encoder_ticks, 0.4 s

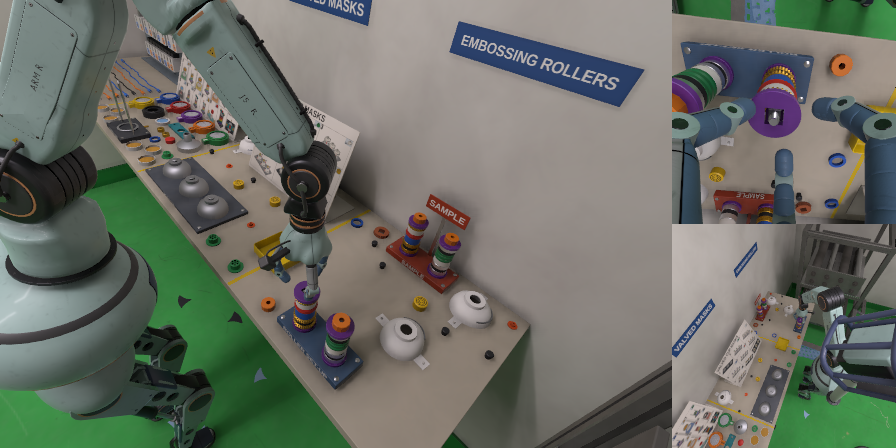R joints 47 20 116 8 38 -119, 284 -319 159, 0 -2 -100, 40 91 -1, 55, tips 0 -35 147, 30 18 147, -31 18 147. Torso joints 288. Base. Camera -3 -640 678, 57 51 -65, 73 -67 11
2584,2278,3373,2135,2478,694,55,0,-35,147,30,18,147,-31,18,147,288,0,0,2048

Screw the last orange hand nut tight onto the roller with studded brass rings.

2535,2236,3507,2156,2389,846,55,0,-35,147,30,17,147,-30,17,147,288,0,0,2048
